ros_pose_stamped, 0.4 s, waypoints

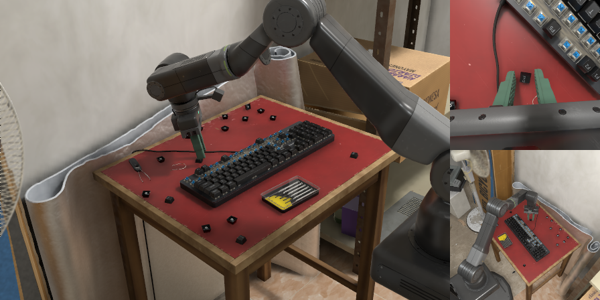R 670 138 32, -15 -14 -98, -71 71 1, 27. Base. Camera -246 918 710, 63 -60 -49, -71 -71 -5
pose: {position: {x: 0.6697, y: 0.1380, z: 0.0317}, orientation: {x: 0.382, y: -0.918, z: 0.037, w: 0.097}}
gripper: {position: 0.0271}
base: {forward: 0.0000, left: 0.0000, turn_left: 0.000}

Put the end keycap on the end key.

pose: {position: {x: 0.6703, y: 0.1373, z: 0.0220}, orientation: {x: 0.270, y: -0.947, z: 0.045, w: 0.171}}
base: {forward: -0.0001, left: 0.0002, turn_left: 0.000}
